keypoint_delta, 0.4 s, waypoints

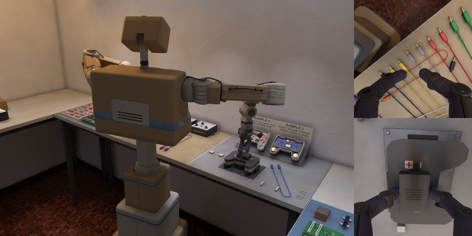R 344 719 1401, 0 100 0, -62 0 -78, 37, tips 0 -26 145, 0 28 145. L -309 652 1773, 0 100 0, -28 0 96, 18, tips 0 18 146, 0 -17 146. Base. Camera 793, 0 35 94, 100 0 0

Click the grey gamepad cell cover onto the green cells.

R500500500503499503498500496t500496501i500502501 L500500500501500496498500505t500500500i500501500 B500500501
